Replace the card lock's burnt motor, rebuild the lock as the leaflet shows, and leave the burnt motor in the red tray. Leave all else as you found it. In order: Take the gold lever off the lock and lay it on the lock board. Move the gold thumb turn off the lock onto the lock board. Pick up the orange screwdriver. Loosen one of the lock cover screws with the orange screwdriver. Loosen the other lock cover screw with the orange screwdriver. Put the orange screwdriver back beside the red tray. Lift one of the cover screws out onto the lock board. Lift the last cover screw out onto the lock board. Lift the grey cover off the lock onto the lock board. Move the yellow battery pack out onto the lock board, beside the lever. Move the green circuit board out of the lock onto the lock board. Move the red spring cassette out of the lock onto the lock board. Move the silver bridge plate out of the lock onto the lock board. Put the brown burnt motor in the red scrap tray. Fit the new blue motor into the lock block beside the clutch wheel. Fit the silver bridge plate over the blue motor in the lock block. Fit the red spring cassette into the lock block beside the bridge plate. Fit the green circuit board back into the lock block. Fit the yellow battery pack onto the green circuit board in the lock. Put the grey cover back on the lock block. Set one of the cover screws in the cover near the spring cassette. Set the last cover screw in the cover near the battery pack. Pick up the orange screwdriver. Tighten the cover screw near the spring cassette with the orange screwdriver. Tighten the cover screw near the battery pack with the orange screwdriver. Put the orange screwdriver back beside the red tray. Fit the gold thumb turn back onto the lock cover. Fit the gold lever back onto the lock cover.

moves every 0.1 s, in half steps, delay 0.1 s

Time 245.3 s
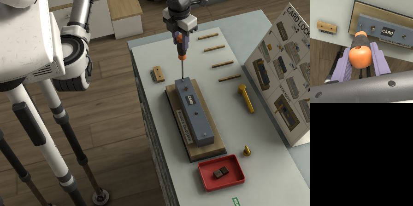C550 R502722496499600499581500442031e429678547

R500500500500382500500e497506503
R498500499501382498500e494498500
R498500499501380498500e496500501
R498500499500380500500e499504502
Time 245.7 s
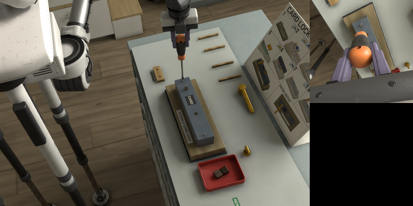C550 R502722496501600499597499525031e428679547

R500500500500380500500e498498499
R500498500500380500500e499496498
R498498499500382500500e502504501
R500500500500382500500e500500500
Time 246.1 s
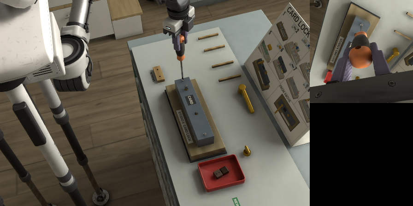C550 R502722496501600499552500586031e428678547

R500500500502380501500e499494498
R500500500502380501500e502498499
R501498498502380499500e504500501
R501500498501380498500e501494498
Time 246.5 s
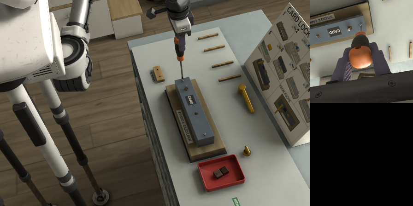C550 R502722496501600501457500590031e428678547

R500500500500380500500e502498499
R500500500500382500500e504502499
R500500500500382500500e502498499
R501500498500388500500e504502499
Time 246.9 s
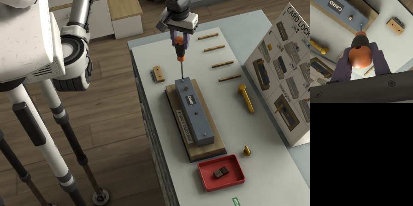C550 R502722496500600501403500525031e428678547

R500508500500428500500
R500514500500482500500e503512505
R500510500500544500500e513532512
R501504498500592500500e515536513
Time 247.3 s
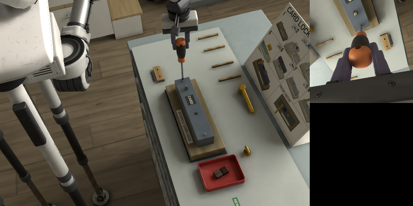C550 R502724496500600501400500507031e430681548

R500502500499616502500
R500502500498622501500e509532511
R500502500498622499500e506526508
R498502499498620499500e497510503
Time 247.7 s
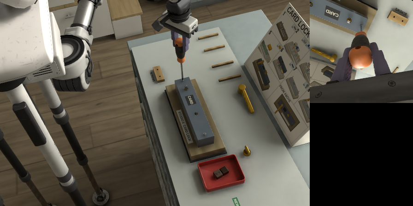C550 R502724496501600501440500580031e432687550

R500502500498620499500e496502501
R500502500498620501500e497506503
R500502500498620501500e498502501
R500502500498620501500e498504501
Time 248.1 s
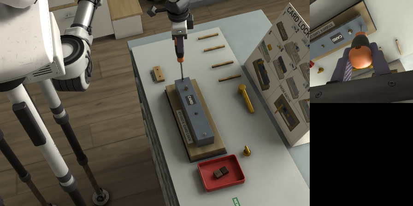C550 R502724496501600500524500597031e432687550

R500502500498620501500e499504502
R502502501498620501500e501506502
R502502499498620501500e504504501
R501502498498620501500e500500500
